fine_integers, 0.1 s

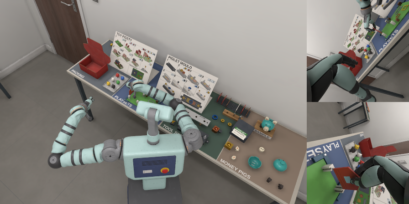R 665 114 95, 39 -20 -90, 58 81 8, 0, tips 13 34 105, 18 45 105, 4 45 105. L 461 402 169, 40 14 -91, -85 44 -30, 81, tips 13 10 103, 18 -89 104, 3 -90 105. Base. Camera -479 71 1420, 60 -7 -80, -8 -100 2
66525,11430,9503,8503,25526,-908,0,1317,3351,10456,1810,4527,10538,373,4511,10548,46115,40191,16872,-14655,22852,-1305,8060,1269,1031,10331,1782,-8901,10427,340,-8950,10525,0,0,0

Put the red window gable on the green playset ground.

66487,11400,9322,8480,25519,-913,0,1449,4742,9948,1721,3634,10141,326,3986,10239,46117,40167,16881,-14650,22854,-1290,8060,1267,1024,10334,1784,-8896,10429,340,-8945,10527,7,8,3
